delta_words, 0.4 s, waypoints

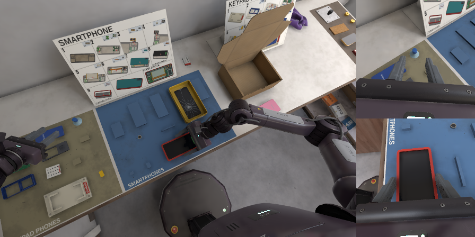R 83 742 121, -64 71 -30, -43 0 90, 80. L -406 623 137, 18 66 72, 97 0 -25, 40. Base. Camera 764, 8 95 31, 100 -9 0

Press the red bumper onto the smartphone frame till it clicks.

R right 1 down 12 near 1 tipaway 0 close 10 L right 0 B500500500
